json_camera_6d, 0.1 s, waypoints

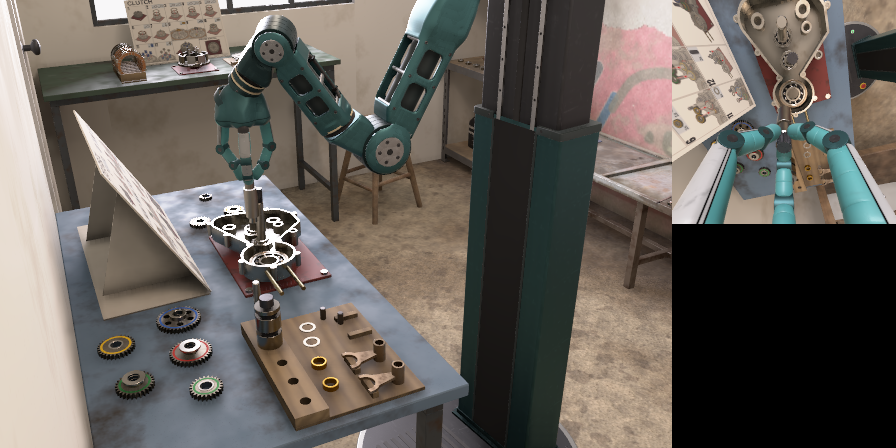R -154 -89 1206, 3 90 43, 92 15 -37, 10, tips 0 -13 152, 12 7 152, -12 7 153. Base. Camera 1451, -3 -90 -43
{"arm": {"position": [-0.154, -0.089, 1.206], "rotation": [0.401, -0.402, 0.823, 0.916, 0.147, -0.374], "gripper": 0.010, "thumb": [0.000, -0.013, 0.152], "index": [0.012, 0.007, 0.152], "middle": [-0.012, 0.007, 0.153]}, "base": [0.000, 0.000, 0.000]}

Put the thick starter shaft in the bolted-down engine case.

{"arm": {"position": [-0.187, -0.116, 1.266], "rotation": [0.463, -0.394, 0.794, 0.886, 0.176, -0.430], "gripper": 0.015, "thumb": [0.000, 0.010, 0.138], "index": [-0.015, -0.008, 0.132], "middle": [0.018, -0.011, 0.131]}, "base": [0.000, 0.000, 0.000]}
